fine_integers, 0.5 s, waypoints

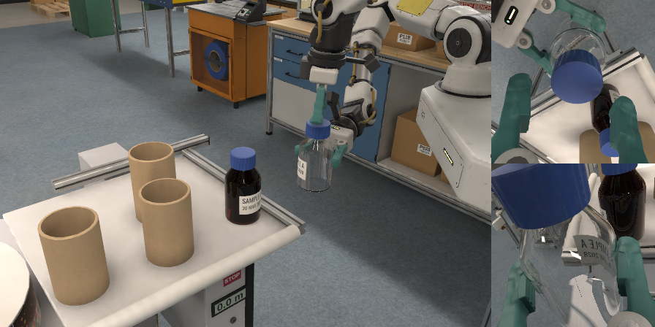R 380 -6 1095, 49 86 -14, 87 -50 0, 68. L 385 -2 1195, 6 -3 -100, 12 99 -2, 66. Camera 431 834 1516, 10 -88 -47, -99 -12 0
38019,-593,109505,-17081,-9883,-14831,6788,38539,-156,119540,1779,30777,-399,6574

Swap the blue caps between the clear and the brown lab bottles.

38104,-599,109600,-17068,-9878,-14841,5500,38517,49,116740,1811,31273,-24,6574
